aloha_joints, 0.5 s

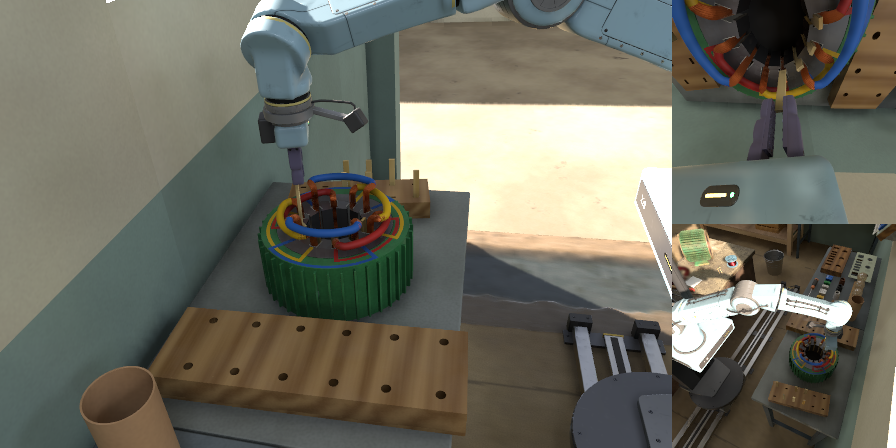R joints -15 59 5 45 -32 91 -23, 722 200 193, 0 -1 -100, -26 96 -1, 10. Torso joints 536. Base. Camera 471 864 561, 24 -80 -55, -97 -24 -8
[-0.264, 1.030, 0.089, 0.779, -0.560, 1.594, -0.408, 0.13, 0.536, 0.000, 0.000, 0.000]

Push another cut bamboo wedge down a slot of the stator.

[-0.270, 1.049, 0.084, 0.768, -0.564, 1.584, -0.400, 0.00, 0.536, 0.000, 0.000, 0.000]
